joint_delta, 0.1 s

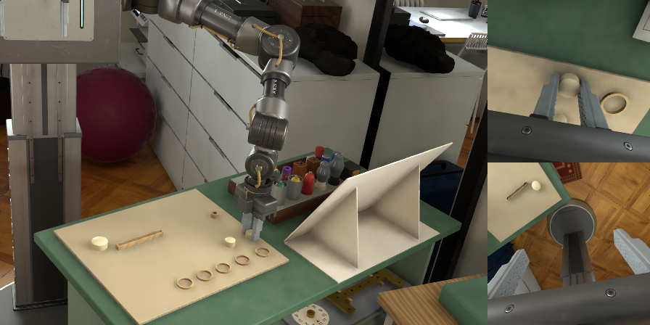R joints 131 11 -86 112 -84 41 -165, 383 -53 509, 0 0 -100, 0 -100 0, 110. L joints 75 50 -114 80 -54 -3 51, 491 455 23, 0 0 -100, 94 35 0, 25. Torso joints 890. Base. Camera 1734 -133 925, -82 36 -46, 34 93 12

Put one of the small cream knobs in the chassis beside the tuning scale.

R500500500500500500501500 L505504501507494499502476 B500500500
